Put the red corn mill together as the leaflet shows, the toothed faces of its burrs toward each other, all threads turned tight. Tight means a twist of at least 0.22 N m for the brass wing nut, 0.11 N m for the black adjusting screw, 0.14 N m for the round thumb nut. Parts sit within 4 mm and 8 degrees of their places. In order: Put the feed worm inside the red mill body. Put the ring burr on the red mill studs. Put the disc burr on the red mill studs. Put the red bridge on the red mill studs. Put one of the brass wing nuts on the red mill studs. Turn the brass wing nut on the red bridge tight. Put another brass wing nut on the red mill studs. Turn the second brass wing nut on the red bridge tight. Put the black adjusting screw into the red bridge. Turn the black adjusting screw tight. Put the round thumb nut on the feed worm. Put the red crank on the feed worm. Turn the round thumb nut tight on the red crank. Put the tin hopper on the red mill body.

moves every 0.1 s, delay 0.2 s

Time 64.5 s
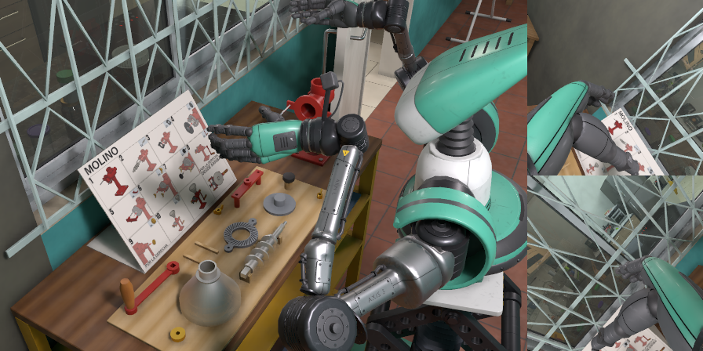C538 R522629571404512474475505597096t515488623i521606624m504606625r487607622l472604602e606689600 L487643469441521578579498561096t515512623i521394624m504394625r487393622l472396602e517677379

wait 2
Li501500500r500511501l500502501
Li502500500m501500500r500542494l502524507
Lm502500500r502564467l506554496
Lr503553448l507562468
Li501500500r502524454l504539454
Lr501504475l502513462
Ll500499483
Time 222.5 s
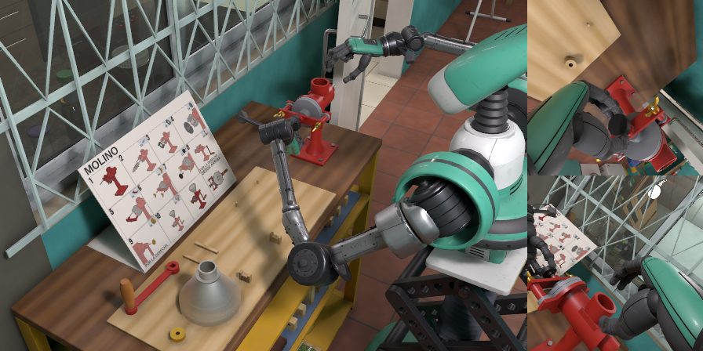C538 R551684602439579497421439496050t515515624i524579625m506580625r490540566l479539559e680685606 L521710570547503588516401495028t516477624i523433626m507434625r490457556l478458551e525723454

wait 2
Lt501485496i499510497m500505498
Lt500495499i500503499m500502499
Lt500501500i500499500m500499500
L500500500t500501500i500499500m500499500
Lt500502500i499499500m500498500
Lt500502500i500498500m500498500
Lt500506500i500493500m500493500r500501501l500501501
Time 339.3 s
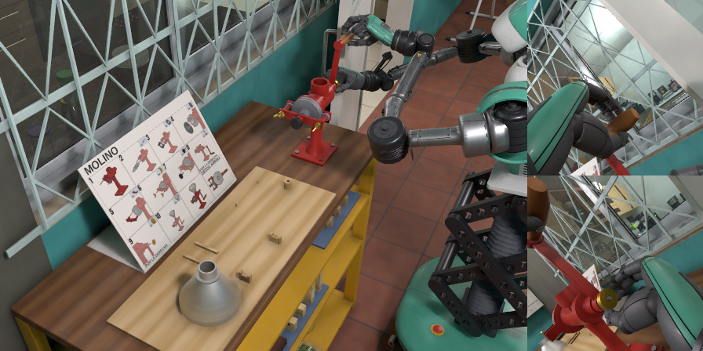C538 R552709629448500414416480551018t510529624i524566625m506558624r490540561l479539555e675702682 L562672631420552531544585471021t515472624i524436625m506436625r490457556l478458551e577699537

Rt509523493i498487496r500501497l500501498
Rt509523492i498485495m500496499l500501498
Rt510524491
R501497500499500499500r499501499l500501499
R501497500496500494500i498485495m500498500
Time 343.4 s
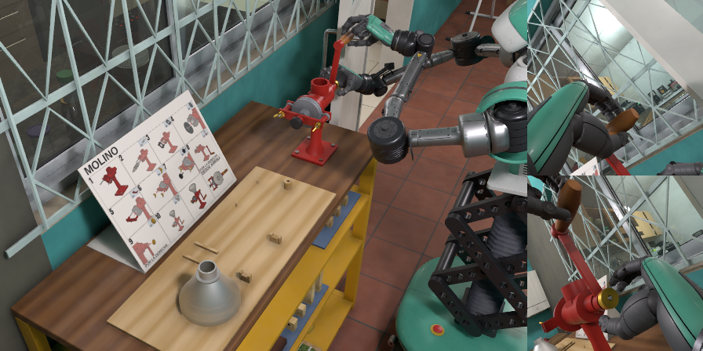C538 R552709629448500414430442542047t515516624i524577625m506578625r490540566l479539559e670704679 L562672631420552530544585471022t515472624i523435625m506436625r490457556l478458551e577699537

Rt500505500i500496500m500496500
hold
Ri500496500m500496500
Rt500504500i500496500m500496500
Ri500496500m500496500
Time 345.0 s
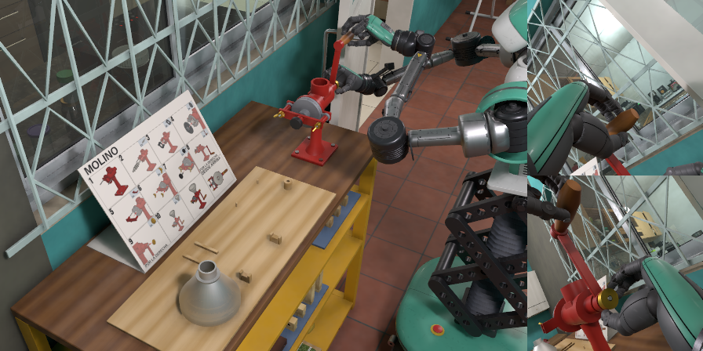C538 R552709629448499414430442543027t515523624i524569625m506561625r490540566l479539559e670704679 L562672631420552531544585471021t515472624i524436625m505436625r490457556l478458551e577699537

Rt501513498i499494499m500496498r500500497l501500497
Rt501512497m500495497
R501499499494500490500t501514496i499493498m500494497r500500497l501501497
R500499500484501473500t502516496i499492498m500492497r500500497e513490510
R501498500482500469500t502516496i499491498l500500498
R502498500489500481500t504518495i499490497m500494498r500500497l500500498
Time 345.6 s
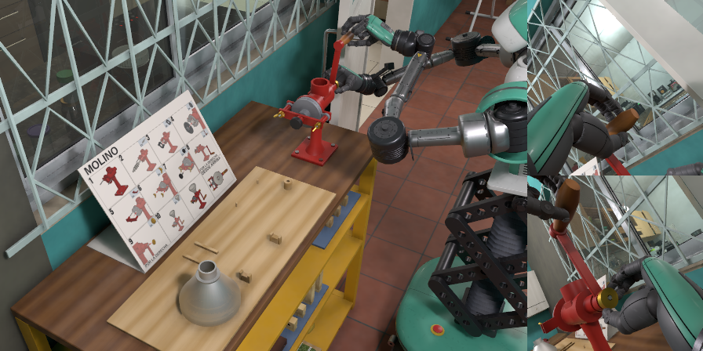C538 R552709629448499415425452546021t514528624i523567625m506560624r490540562l479540556e673703680 L562672631420552531544585471021t515472624i524436625m505436625r490457556l478458551e577699537

Rt507519495i499489497m500493498l500500498
R500499500500500499500t508522493i498488497m500492497r500501497l500501498
Rt509524492i498487496m499491496l500501498
Rt510525491m499491496
R501498500498500497500i498487496r499501498l500501499
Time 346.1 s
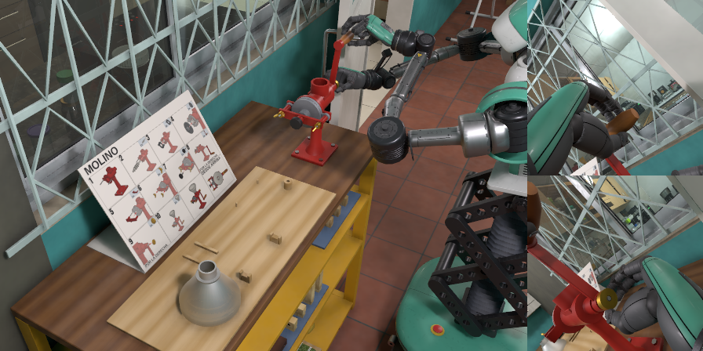C538 R552709629448500415417477551018t511529623i524566625m506557624r491541558l479540552e675701682 L562672631420552531544585471021t515472624i524435625m505436625r490457556l478458551e577699537

R501498500494500490500i497486496m500494498l500501499
R501496500493500489500t510522492i497485495m500499500r499501499
R501496500496500493500
hold
Rt513522492r500501499
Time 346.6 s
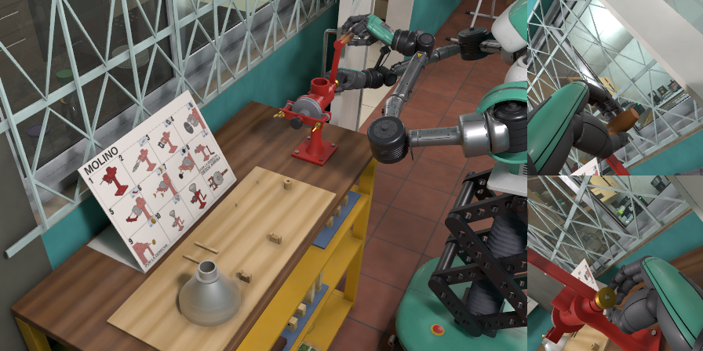C538 R552710629448500415415491552012t510532623i523565625m505552622r490542556l478542551e676701682 L562672631420552531544585471021t515472624i524435625m505436625r490457556l478458551e577699537

hold
R500496500497500497500
R500496501494500490500e503500501 Lt500471489
R501496500493500489500t515523491m500500501r500501500e503500502
R501496500496500493500
Rt508524492i499486496m500493497
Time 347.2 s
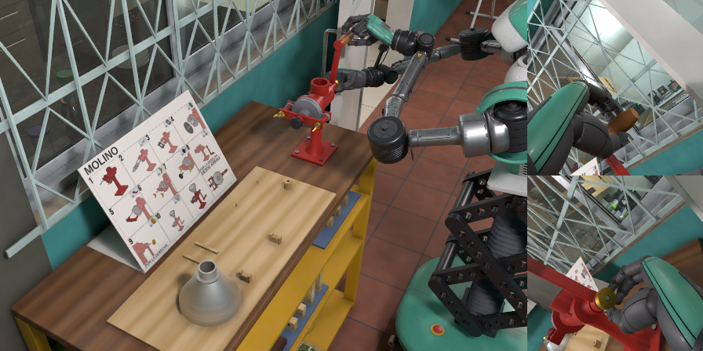C538 R552710629448500415415501552011t509532623i523564625m505552622r490543556l478542551e677701682 L562672631420552531544585471021t515472624i524435625m505436625r490457556l478458551e577699537

hold
hold
R501496499496500494500t511521493i498486496m500493497
R501496499493500488500e495466506
R501496500494500490500e496470505
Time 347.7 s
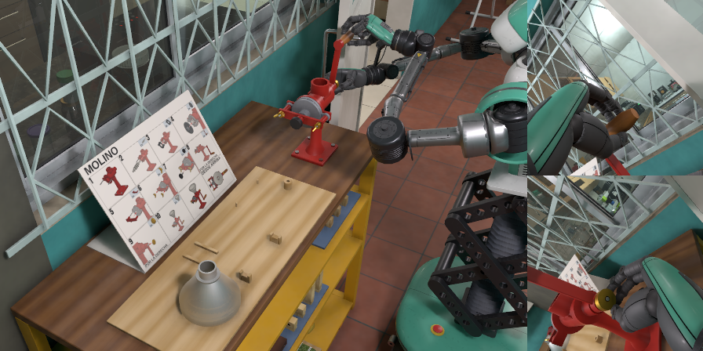C538 R552710629448500415415506552005t505537621i524563625m506551622r490543556l478542551e676699683 L562672631420552531544585471021t515472624i524435625m505436625r490457556l478458551e577700537

Re498485502
R501496500499500499500e500496501
Re501498501
R501496500
hold
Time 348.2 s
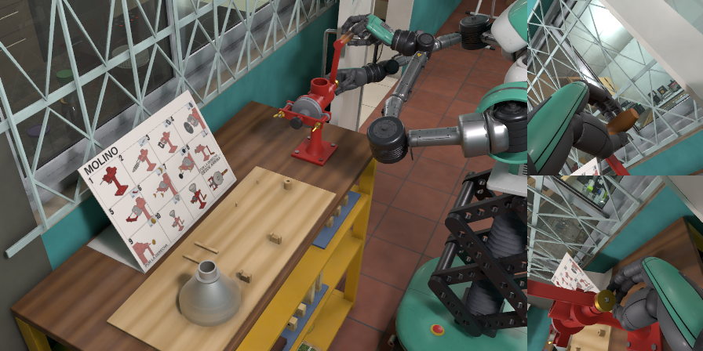C538 R552710629448499415416519551003t504539621i524562625m507551623r490543556l478542551e675692684 L562672631420552531544585471021t515472624i524435625m505436625r490457556l478458551e577699537

Ri498487496
Rt512510497i499493497m499500498r500499502l500499501
Rt510493502i500504500m500513502r500499504l501499503
Rt508482503i500512500m501523502r500496507l501498507
Rt508480503i500513500m500522502r500498508l500499505
Rt512482502l500499503
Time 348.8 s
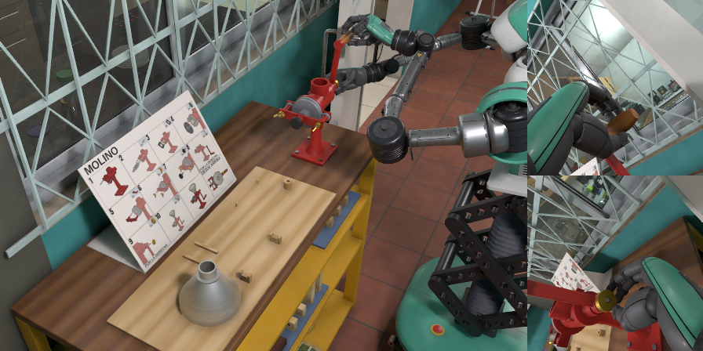C538 R552708629448499415416518551027t506526623i524569625m507567625r490540561l479540556e675692684 L562672631420552530544585471021t515472624i524435625m505436625r490457556l478458551e577699537

Rt511490500i500504500l500500502
Rt505498500m500501500
R501503499501500500500t500502500r500500501l500500502
R501501498504500506500
R500499498507500512500t498503500e507539492
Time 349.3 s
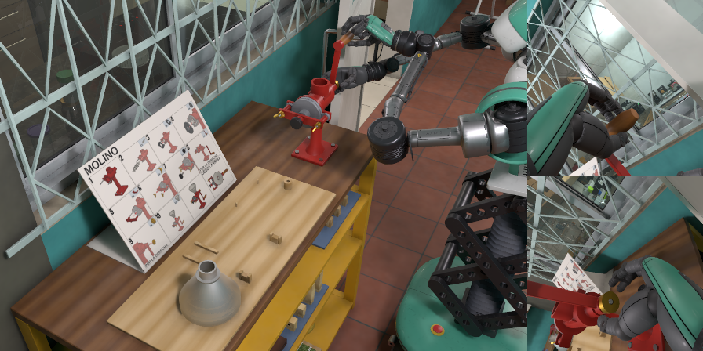C538 R552709629448499415416518551045t517516624i524576625m506576625r490540566l478540559e675692684 L562672631420552530544585471021t515472624i524436625m505436625r490457556l478458551e577700537

R500501501509500515500l501500501e505534493
R500501503509501516500
R501500499510500517500
R499499499515500525500
R500499499519499532500
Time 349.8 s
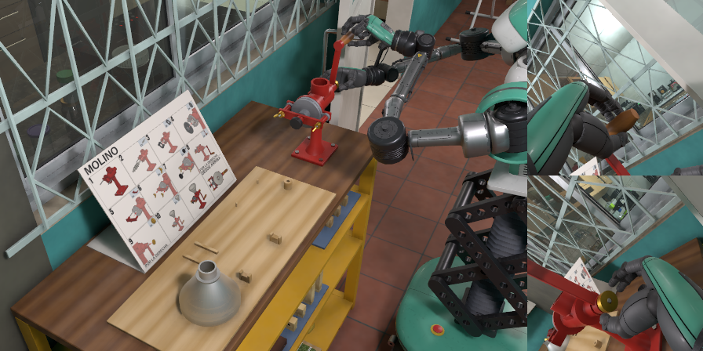C538 R552709629448500415416485552042t515518624i524576625m506576625r490540566l479539560e676702682 L562672631420552530544585471021t515472624i524436625m505436625r490457556l478458551e577700537

R501500499514499525500
R501501499506500511500
hold
R500499500500500500500
hold
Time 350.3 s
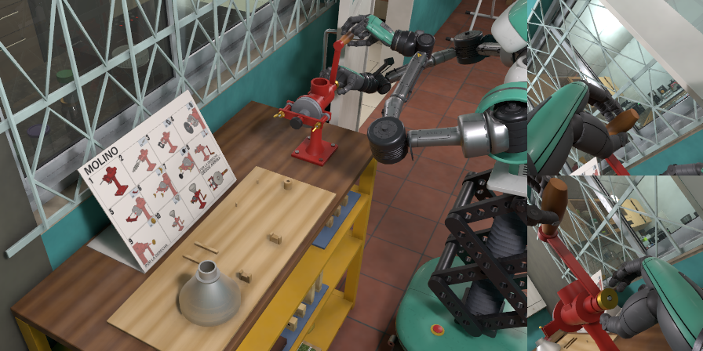C538 R552709629448500415424454547042t515518624i524576625m506576625r490540566l479539560e672703680 L562672631420552530544585471021t515473624i524436625m505436625r490457556l478458551e577700537

hold
R501498499
R502497498
R502497498
R502497498
R501498499
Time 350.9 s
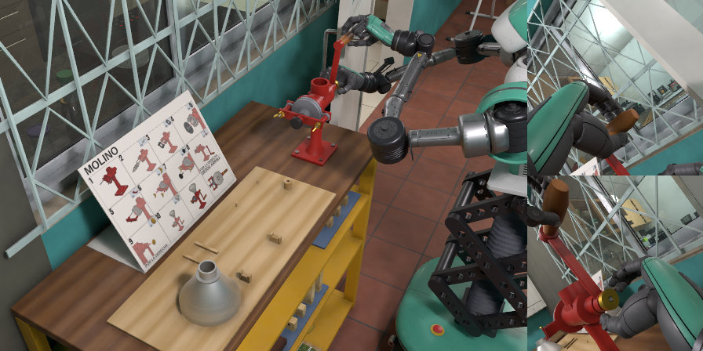C538 R552708629448500415424455546042t515518624i524576625m506576625r490540566l479539560e673703680 L562672631420552531544585471021t515473624i524436625m505436625r490457556l478458551e577700537

hold
hold
Rt500504500i500496500m500496500
hold
Ri500496500m500496500
Rt500503500i500496500m500496500
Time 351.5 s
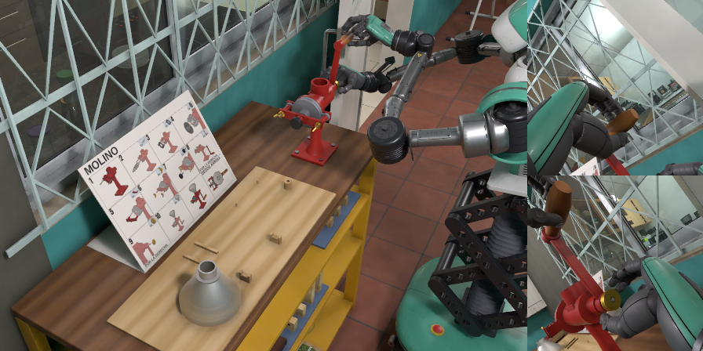C538 R552708629448500415424455546037t515521624i524573625m506573625r490540566l479539560e673703680 L562672631420552530544585471021t515473624i524436625m505436625r490457556l478458551e577700537

Rt500503500i500496500m500496500
Rt500503500i500496500m500496500
Rt500503500i500496500m500496500 Lt501471489i498517494m501513495
Rt500503500i500496500m500496500
Rt500499500i500501500m500496500
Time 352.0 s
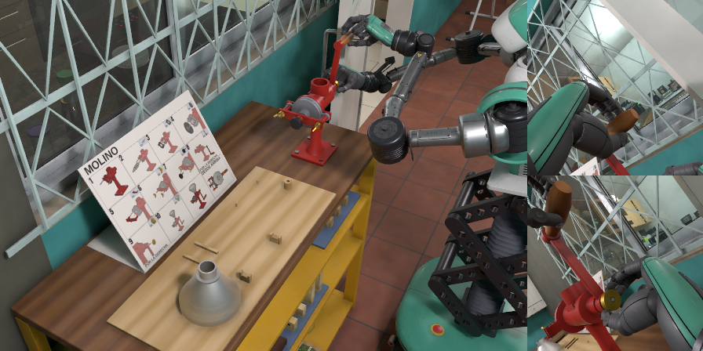C538 R552708629448500415424455546029t515524624i524568625m506568625r490540566l479539560e673703680 L562672631420552530544585471021t515473624i524436625m505436625r490457556l478458551e577700537

Rm500498500
Rt501510498i499495499m500497499r500500499l500500499
Rt502521495i498489498m500492497r500500497l500500497
Rt501517496i499491498m500493497
Rt501517495i499491497m500492496r500500497
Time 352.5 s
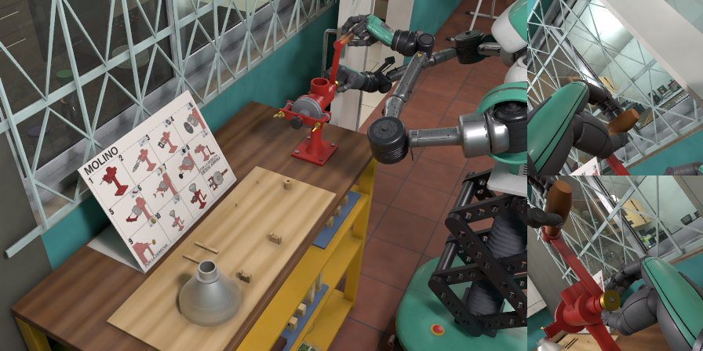C538 R552708629448500415424455546025t515526624i524567625m506565625r490540565l479539559e673703680 L562672631420552530544585471021t515473624i524436625m507436625r490457556l478458551e577700537

R500499500496500493500t502518495i499490497m499491496r500500497l501501498
R500499500488500480500l501501498
R501499500487500477500t502519495r500500497l501501498
R502499500492500486500r500500497l500500498
Rt506520494l500500498
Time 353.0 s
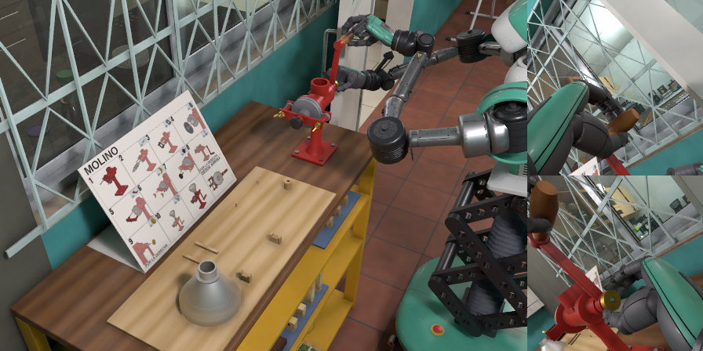C538 R552708628448500414416479551023t512527624i525565625m506565625r490540561l479541555e675702682 L562672631420552530544585471021t515473624i524436625m507436625r490457556l478458551e577700537

Rt507522493i498489497m500490496r500501497l500500498
R500500500t508525492i497488497m500489496l500500498
Rt508526491i497487496m500488495l500501498
Rr499501499
hold
R500499500498500497500
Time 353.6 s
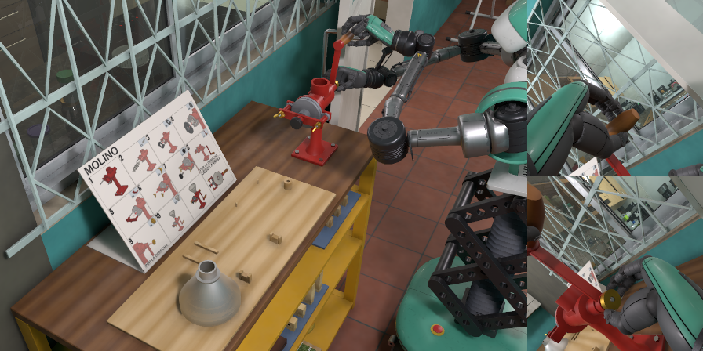C538 R552708628448500414416480551022t512527624i524565625m506564624r490541557l478541551e676703682 L562672631420552530544585471021t515473624i524436625m507436625r490457556l478458551e577700537

R500499500495500491500t509526491r500501499
R501499500493500488500
hold
R501499500498500497500
hold
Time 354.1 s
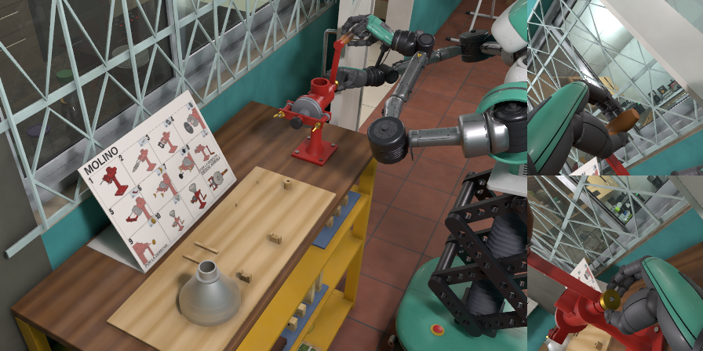C538 R552708628448499414415494552022t511527624i524565625m506563624r490542556l478541551e677703682 L562672631420552530544585471021t515473624i524436625m507436625r490457556l478458551e577700537

Rt511526490i497486495m500490496r500501499 Lt502471489
R500499501499500497500e501500500
R500498499496500492500e500495502
R501498499493500488500
R501499500494500491500t512527490
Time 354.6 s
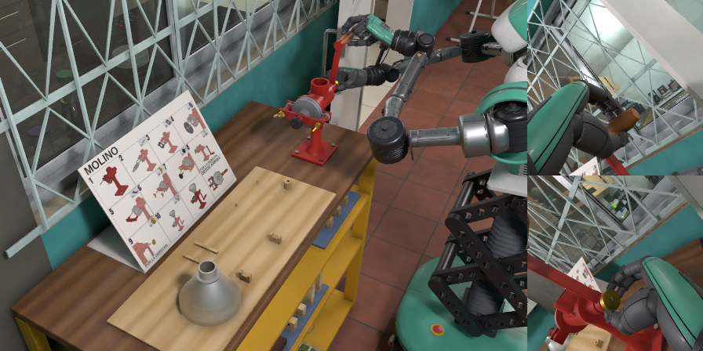C538 R552708628448500415415502552022t512527623i524565625m506563624r490543556l478541551e677703682 L562672631420552530544585471021t516473624i524436625m507436625r490457556l478458551e577699537

hold
hold
R501498500499500498500t513526491
R500499500496500492500
R500499501493500487500
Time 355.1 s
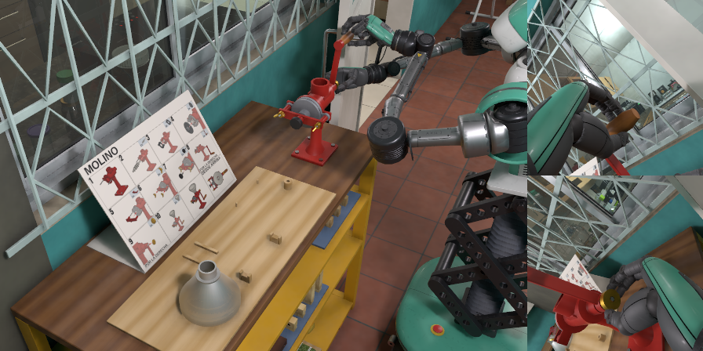C538 R552708628448499415415510552022t512527623i524566625m506564624r490543556l478541551e676697684 L562672631420552530544585471021t516473624i524436625m507436625r490457556l478458551e577700537

R500499501495500490500
R500499501498500495500t514527490
hold
hold
R500499501495500493500
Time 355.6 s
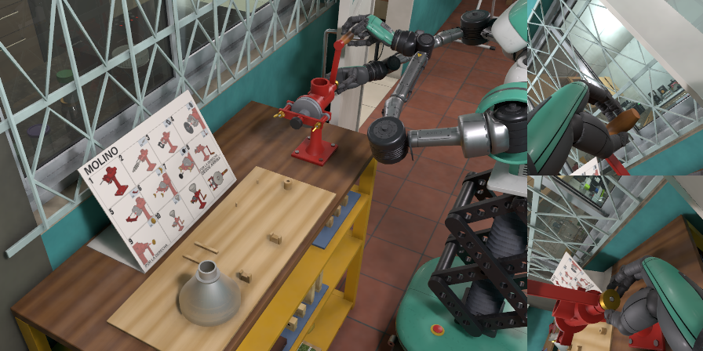C538 R552708628448500415417521551022t512527623i524566625m506563624r490543556l478541551e675688685 L562672631420552530544585471021t516473624i524436625m507436625r490457556l478458551e577700537

R501498501492500487500
R501498501494500489500t516527490i497485495
Ri497483494m500495498
R500496502499500499500
hold
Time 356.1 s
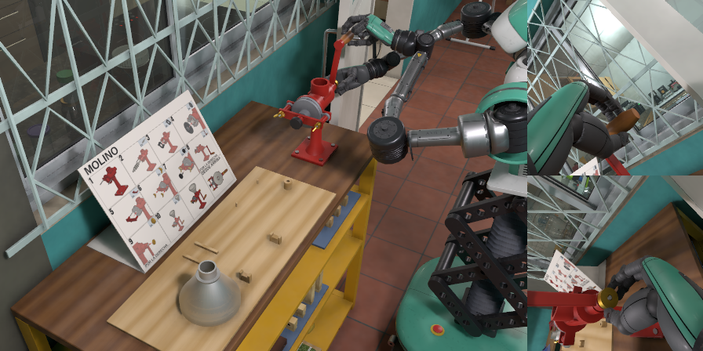C538 R553709628448500415420535549019t513529623i523567625m506559623r490543556l478541551e674681685 L562672631420552531544585471021t516473624i524436625m507436625r490457556l478458551e577700537

R499496502
R499496502499500499500
R500496502496500493500
R500496502493501488500m500497499
R499496502494501490500
hold
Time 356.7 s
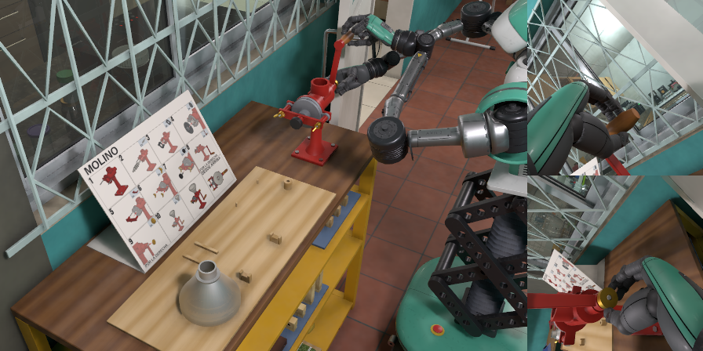C538 R553709628448500414423544547020t513528623i523567625m506560623r490543556l478541551e673677684 L562672631420552530544585471021t516473624i524436625m507436625r490457556l478458551e577700537

hold
hold
R499497502496500493500
R499497502492500487500
R499497502494501490500t510526490
